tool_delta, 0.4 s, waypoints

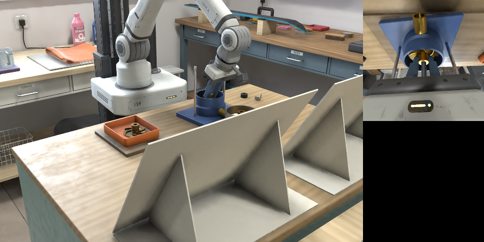R 96 441 1261, -29 90 33, -75 0 -66, 23. Camera 532, 0 39 92, 100 0 0

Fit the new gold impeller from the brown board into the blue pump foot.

R500500500500500500511
